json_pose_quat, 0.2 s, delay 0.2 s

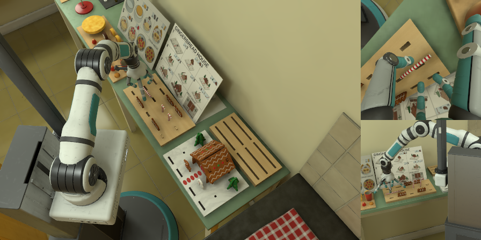R 98 663 69, 7 5 -100, 81 57 8, 58, tips 0 -38 146, 113 -37 129, 22 30 146, -22 30 146, -112 -36 129. Base. Camera 463 -302 1370, -9 50 -86, 99 9 -6
{"arm": {"position": [0.098, 0.663, 0.069], "rotation": [0.021, 0.460, 0.887, 0.037], "gripper": 0.058, "thumb": [0.000, -0.038, 0.146], "index": [0.113, -0.037, 0.129], "middle": [0.022, 0.030, 0.146], "ring": [-0.022, 0.030, 0.146], "little": [-0.112, -0.036, 0.129]}, "base": [0.000, 0.000, 0.000]}

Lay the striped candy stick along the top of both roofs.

{"arm": {"position": [0.103, 0.663, 0.070], "rotation": [0.020, 0.533, 0.845, 0.031], "gripper": 0.093, "thumb": [0.000, -0.056, 0.146], "index": [0.112, -0.036, 0.130], "middle": [0.033, 0.045, 0.146], "ring": [-0.033, 0.045, 0.147]}}
